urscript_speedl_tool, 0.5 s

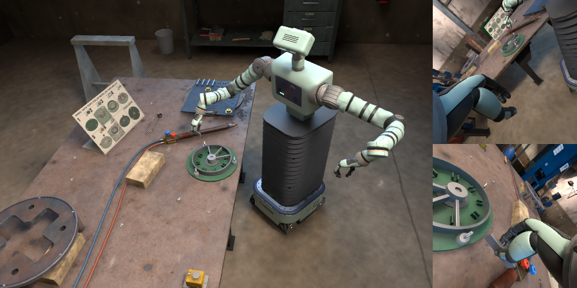R -202 1255 1515, -8 100 3, -63 -2 -77, 5, tips 13 30 104, 18 48 105, 3 46 106. L 491 1119 997, 1 100 0, 98 -1 -21, 19, tips 13 -24 104, 18 -56 106, 3 -55 105. Base. Camera 1361, -4 67 74, 100 7 0

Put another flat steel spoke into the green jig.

speedl(in_tool([0.160, 0.122, 0.000, -0.01, -0.02, -0.33]), a=5) # right
rq_move(255) # right
set_thumb([0.002, 0.014, -0.004]) # right
set_index([-0.001, -0.010, -0.003]) # right
set_middle([-0.001, -0.002, -0.003]) # right
speedl(in_tool([-0.001, 0.000, 0.000, 0.00, 0.00, 0.00]), a=5) # left
rq_move(195) # left
set_thumb([0.000, 0.000, 0.000]) # left
set_index([0.000, 0.000, 0.000]) # left
set_middle([0.000, 0.000, 0.000]) # left
set_base([0.000, 0.000, 0.000])
